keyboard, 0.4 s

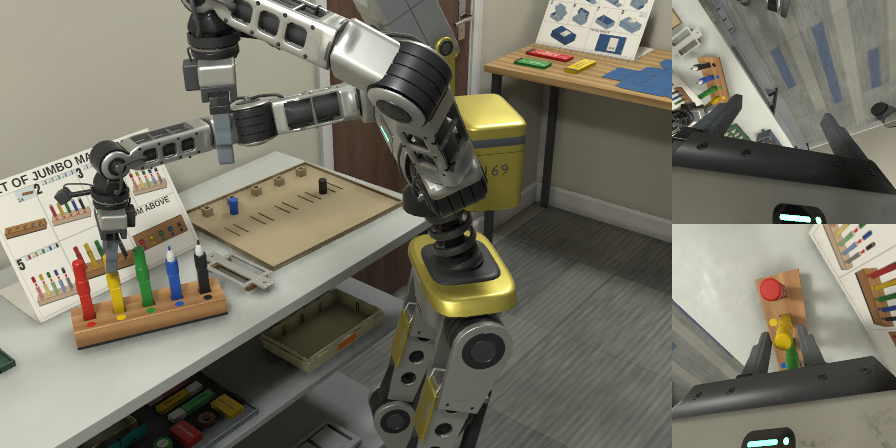R -469 777 1337, -16 99 -6, -36 0 93, 37. L -172 418 1051, 0 100 0, 14 0 -99, 110. Base. Camera 935, -2 47 88, 100 4 0

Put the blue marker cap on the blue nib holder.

R> d12 r31 w23 e1
